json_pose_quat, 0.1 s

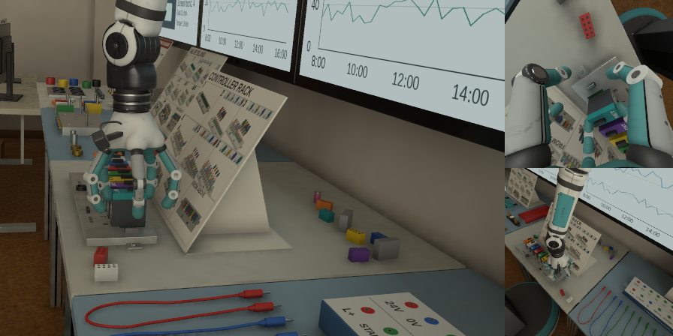R 262 -218 853, 5 -1 -100, -2 100 -1, 96, tips 0 -56 146, 52 -17 146, 34 45 147, -33 45 147, -52 -17 146. Base. Camera 124 -1185 1160, 32 92 -24, 95 -31 9
{"arm": {"position": [0.262, -0.218, 0.853], "rotation": [0.025, -0.008, 1.000, -0.006], "gripper": 0.096, "thumb": [0.000, -0.056, 0.146], "index": [0.052, -0.017, 0.146], "middle": [0.034, 0.045, 0.147], "ring": [-0.033, 0.045, 0.147], "little": [-0.052, -0.017, 0.146]}, "base": [0.000, 0.000, 0.000]}

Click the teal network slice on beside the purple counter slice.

{"arm": {"position": [0.262, -0.223, 0.853], "rotation": [0.026, -0.007, 1.000, -0.002], "gripper": 0.085, "thumb": [0.000, -0.058, 0.146], "index": [0.054, -0.017, 0.146], "middle": [0.000, 0.043, 0.139], "ring": [0.000, 0.040, 0.138], "little": [-0.055, -0.018, 0.146]}}
